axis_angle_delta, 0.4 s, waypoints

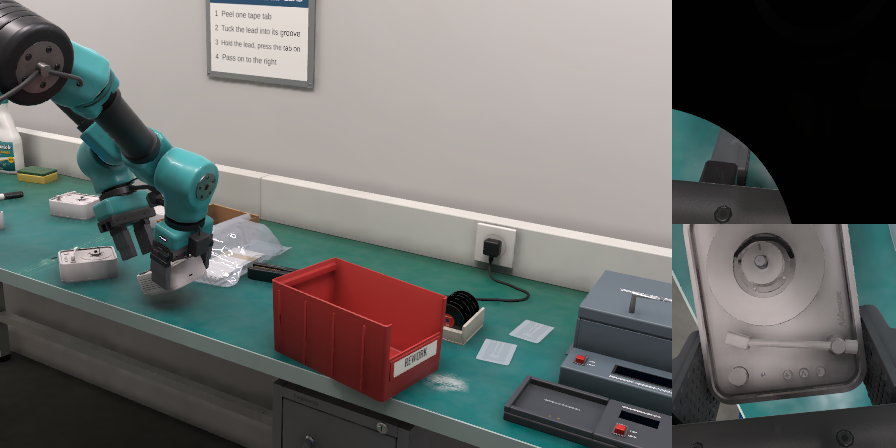R 710 47 823, 2 28 -96, 94 31 11, 84. L 669 148 836, 13 -45 -88, -96 -29 1, 34. Camera 203 -1134 1324, 56 77 -31, 82 -58 3

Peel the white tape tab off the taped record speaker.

right position: -0.3 0.4 -0.4; rotation: 0.86 0.51 0.00 4.1; gripper: 7.2
left position: 0.0 0.0 0.0
